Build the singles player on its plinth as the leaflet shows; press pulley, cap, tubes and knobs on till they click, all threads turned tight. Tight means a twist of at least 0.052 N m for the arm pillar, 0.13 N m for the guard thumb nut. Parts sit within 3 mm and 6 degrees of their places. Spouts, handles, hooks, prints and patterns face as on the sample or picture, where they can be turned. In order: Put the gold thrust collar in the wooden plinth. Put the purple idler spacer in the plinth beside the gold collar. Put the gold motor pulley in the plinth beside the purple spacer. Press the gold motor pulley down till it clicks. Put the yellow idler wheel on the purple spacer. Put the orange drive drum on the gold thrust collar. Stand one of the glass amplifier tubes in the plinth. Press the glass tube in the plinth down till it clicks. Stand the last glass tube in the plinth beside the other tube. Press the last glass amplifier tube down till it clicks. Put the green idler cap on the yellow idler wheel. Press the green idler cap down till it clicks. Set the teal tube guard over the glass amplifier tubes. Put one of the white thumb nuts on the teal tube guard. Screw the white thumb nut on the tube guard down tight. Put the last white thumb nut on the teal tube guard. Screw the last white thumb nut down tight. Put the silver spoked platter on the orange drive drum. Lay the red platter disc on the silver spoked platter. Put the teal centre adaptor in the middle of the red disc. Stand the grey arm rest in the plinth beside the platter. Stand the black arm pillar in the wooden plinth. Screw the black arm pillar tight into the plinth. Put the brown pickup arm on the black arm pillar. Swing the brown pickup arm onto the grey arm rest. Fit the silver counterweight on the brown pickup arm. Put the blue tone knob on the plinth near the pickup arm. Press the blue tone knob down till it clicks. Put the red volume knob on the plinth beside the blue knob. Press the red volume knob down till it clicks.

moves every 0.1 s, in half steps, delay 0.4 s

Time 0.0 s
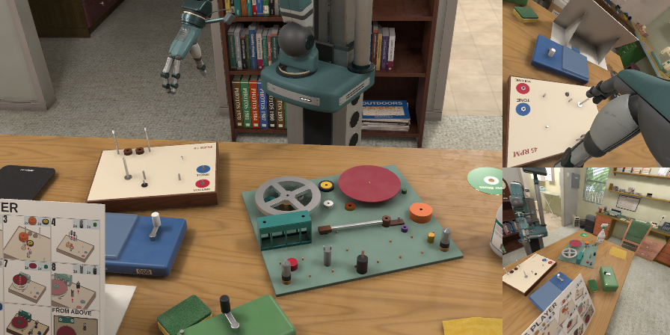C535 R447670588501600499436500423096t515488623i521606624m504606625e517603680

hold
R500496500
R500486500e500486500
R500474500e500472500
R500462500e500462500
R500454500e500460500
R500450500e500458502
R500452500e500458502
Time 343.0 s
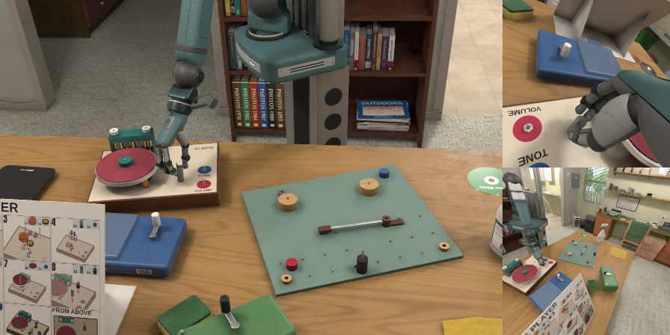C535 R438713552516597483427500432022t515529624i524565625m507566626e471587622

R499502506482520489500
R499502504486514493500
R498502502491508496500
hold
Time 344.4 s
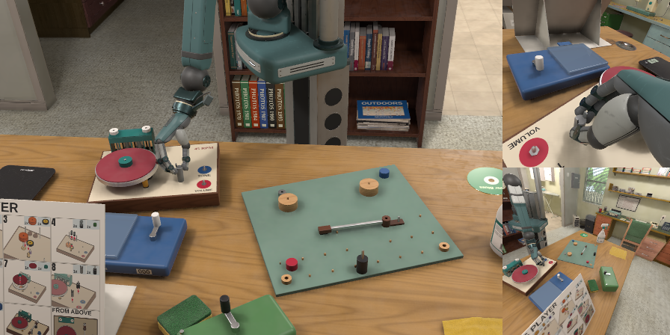C535 R438713552522587455410500457014t515532625i524561625m507561626e469589622

Rt501517495i499496498m499492497
hold
Rt501514496i499494498
R500500500502498502500t501513496
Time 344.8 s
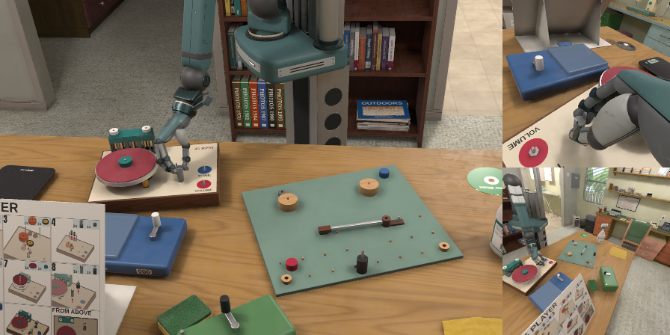C535 R438713552522586455410500457013t515531625i524558626m507559625e469589622

R500500498509492504500
R499500496514486507500
R499500496518482509500
R499500496516480511500
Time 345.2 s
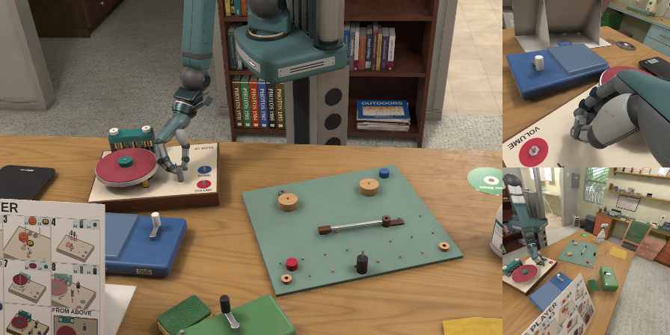C535 R438713552522587455410500457010t515534624i524558626m506558625e469589622

R502500498512484508500
R502500500509490504500m500492497
R500500500t500512496m500493497
Rt500514495i499493497m499492496
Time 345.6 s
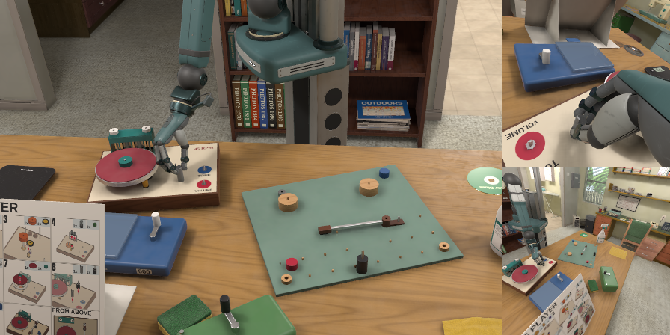C535 R438713552521592467415500447009t516534624i524558626m506558625e470588622

Rt500512496i499494497
Ri499494498m499492497
R498502502498502500500
R498502502495506497500
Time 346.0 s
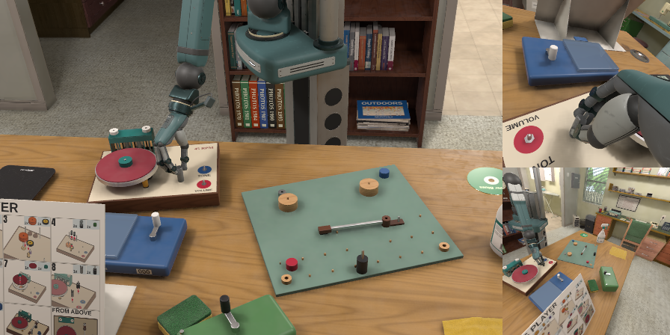C535 R438713552520594473419500442009t516534624i524558625m507558626e471588622

R499502504495508495500t500513496i498494498m500492496
R499502504495508497500t500515495i498493497
R498502502495506497500t500517494i498492497m499490495
hold
hold
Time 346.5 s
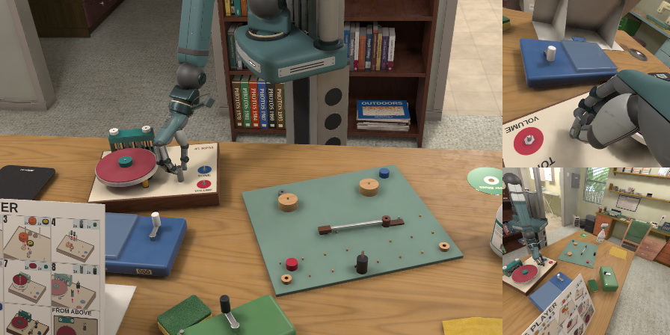C535 R438713552520593470417500444009t516534624i524558625m506558626e470588622

Rt500513496i499494498m500492496
Rt500504499i500498499m500497499
Rt500499500i500501500m500501500
Rt500497500i500503500m500503500
Rt500495500i500505500m500505500
Rt500493500i500508500m500509500
Rt500496500i500506500m500507500
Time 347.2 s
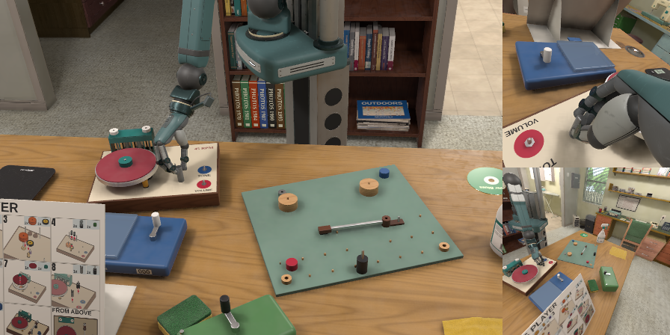C535 R438713552521592467415500447010t515533624i524558625m506558626e470588622

Rm500503499
R500496500
R500478500
R504456499
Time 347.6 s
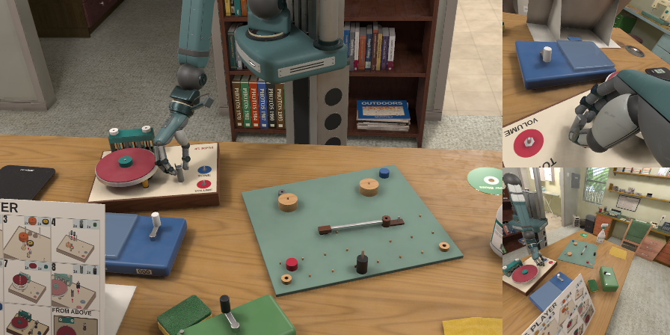C535 R438714552521592467415500447023t515527624i524565625m506565626e470588622

R513444491500496500500
R525444481500494500500t500497500i500503500m500504500
R545462462498490498500
R567482448498486498500
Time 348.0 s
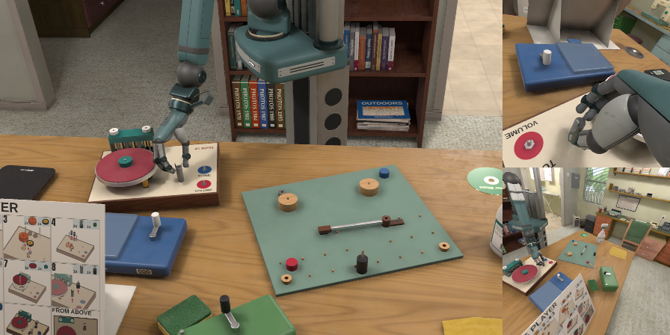C535 R438710552521592467415500447025t515527624i524567625m506566625e471587623

R580498439498482498500
R585506436498482498500
R587510434497482496500
R585510434495484497500
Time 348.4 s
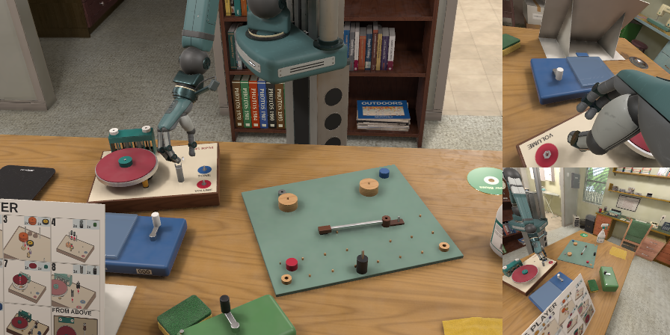C535 R447701545524592468420500441030t515524624i524570625m506570625e478581627

R587508434495484497500
R587508436497484496500
R587508436498484498500
R585508436497486496500
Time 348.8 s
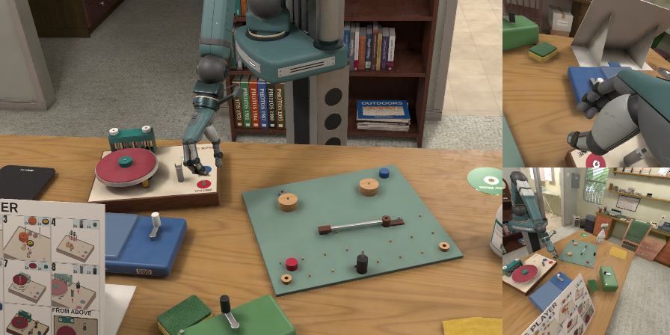C535 R463702533528591470427500432031t515524624i524570625m506570625e482584621

R585510436497486496500
R585510436497486496500
R585508436497488496500
R585508436495488497500
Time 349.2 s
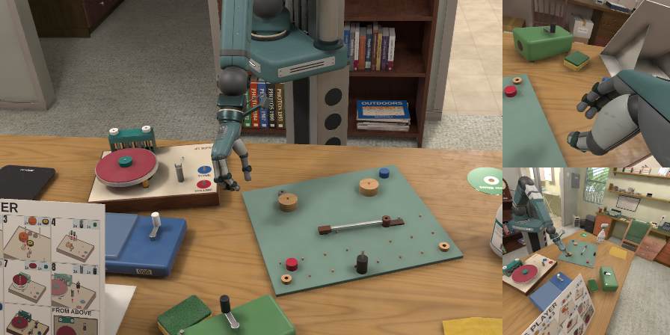C535 R481704519533590472436500424031t515524624i524570625m506570625e489589614

R585508436495488497500
R585508436497490496500
R583508436497490496500
R583510438497490496500
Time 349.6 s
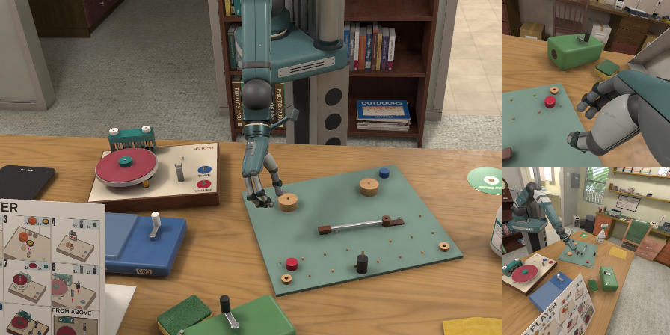C535 R502706503538589474444500417031t515524624i524570625m506570625e498599605

R583510436497490496500
R583508436497492496500
R580508439497492496500
R572508445497494496500
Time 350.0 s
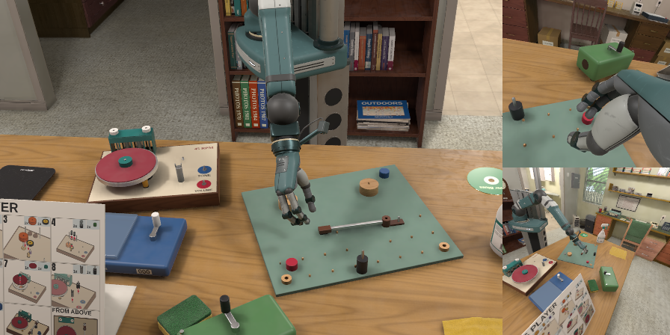C535 R518708491542588476450500413031t515524624i524570625m506570625e503607600

R555506458497496496500
R537502472498496498500
R518500486
R505500495
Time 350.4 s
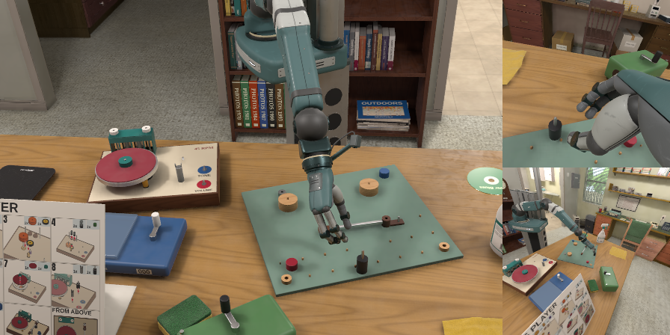C535 R538710476546586478456501410031t515524624i524570625m506570625e512626592

hold
hold
R498520500
R498542498
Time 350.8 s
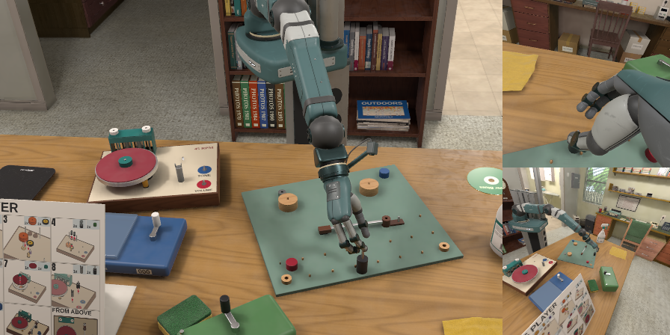C535 R543711472547586478458500409031t515524624i524570625m506570625e514632591

R500552498
R500548500
R500538502
R498530500
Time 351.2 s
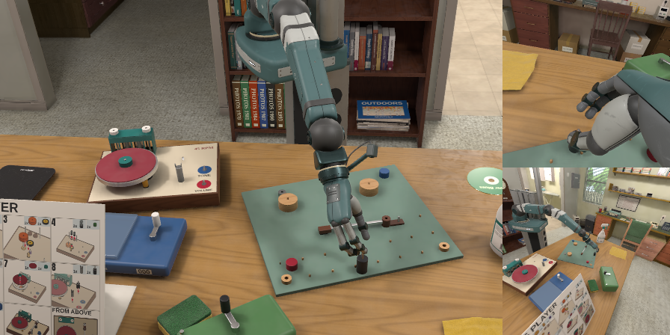C535 R543714472547586478458500409031t515524624i524570625m506570625e514634591

R498516500
hold
hold
Rt500505500i500496500m500496500
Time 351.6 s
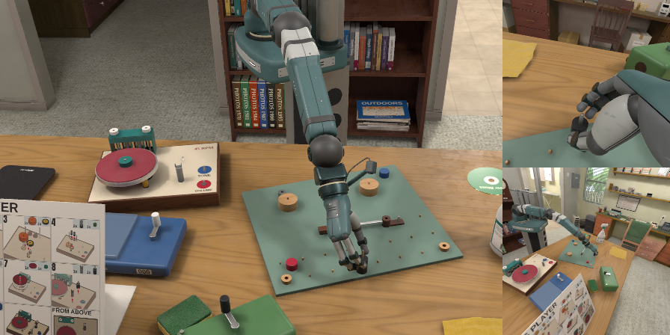C535 R543723472547586478458500409031t515524624i524570625m506570625e514642590

R500500500
Rt500505500i500496500m500496500
Rt500504500i499496500m500496500
Rt500504500i500496500m500496500
Rt500501500i500496500m500496500
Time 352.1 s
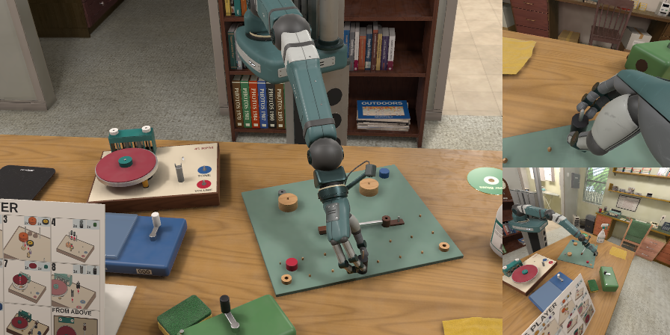C535 R543724472547586478458500409027t515526624i524568625m506568625e514643590

Ri499500500m501500500
Rt500505498i499499499m500499499
Rt501510497i499497499m500498499
Rt501510497m500496498
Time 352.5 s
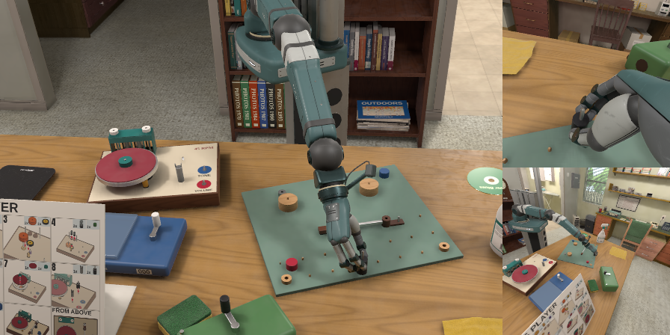C535 R543724472547586478458500409020t515529625i524564625m506564625e514644590

Ri499495499
hold
hold
hold
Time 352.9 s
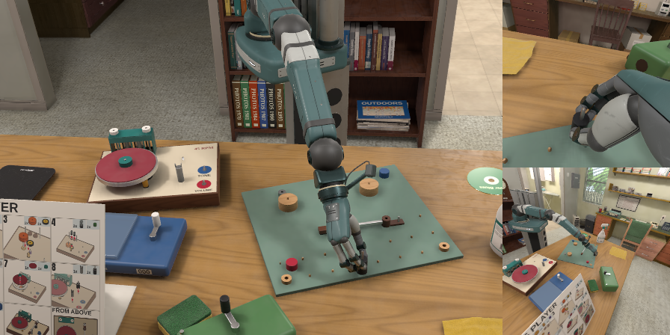C535 R543725472547586478458500409018t515531624i524564625m506564625e514644590

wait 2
Rt500504499i500497499m500498499
Rt500501500i500499500m500499500
R500498500t500498500i500502500m500502500
Rt500496500i500505500m500505500
hold
